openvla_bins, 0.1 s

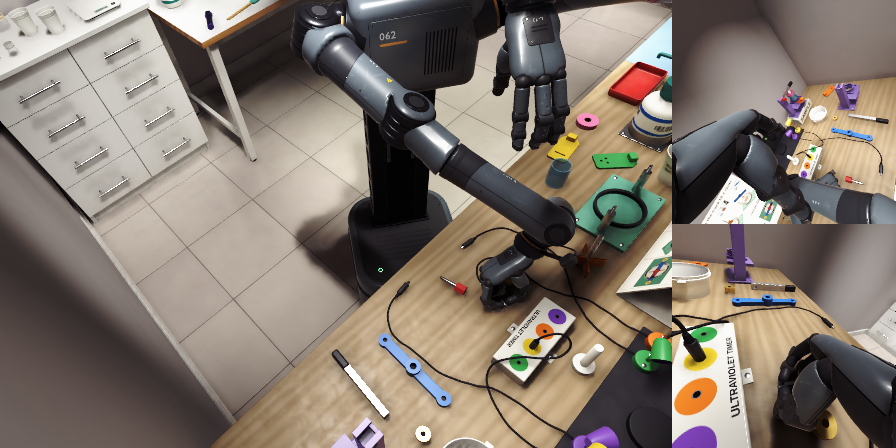R 357 176 956, 19 85 49, -98 15 13, 0, tips 17 31 107, 24 52 110, 6 44 68, -13 41 60. L 257 -162 645, 12 59 80, -11 -79 60, 96, tips 17 13 122, 29 -106 123, 6 -107 125, -18 -107 121. Base. Camera 911, -12 -59 -80

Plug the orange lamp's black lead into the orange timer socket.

128 128 128 128 128 128 1 128 128 128 128 127 128 128 128 128 128 128 128 128 128 128 128 128 128 255 128 128 128 128 128 128 128 128 128 128 128 128 128 128 128
